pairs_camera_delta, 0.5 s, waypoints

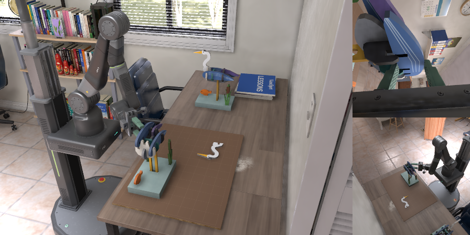R -141 59 1284, 53 42 -74, -3 -86 -51, 48. Base. Camera 952, -3 -85 -52

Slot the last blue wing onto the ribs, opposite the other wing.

position x=+0 y=+2 z=+2 rotation rx=+0.1 ry=+0.2 rz=-0.1 grip=-10 | base forward=+0 left=+0 turn_left=+0.0
